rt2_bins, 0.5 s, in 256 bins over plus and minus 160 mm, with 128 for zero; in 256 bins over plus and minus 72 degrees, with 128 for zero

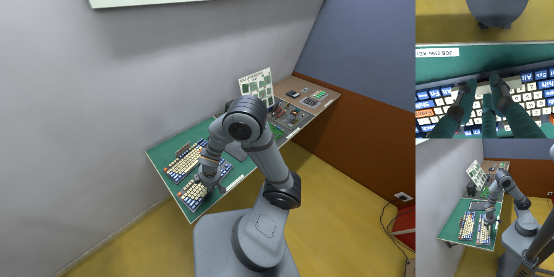R 319 108 56, 3 -1 -100, -95 30 -3, 25. Base. Camera 17 157 791, 66 -9 -74, -13 -99 0

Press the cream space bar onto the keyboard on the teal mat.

0 128 127 125 128 128 128 213 128 128 128
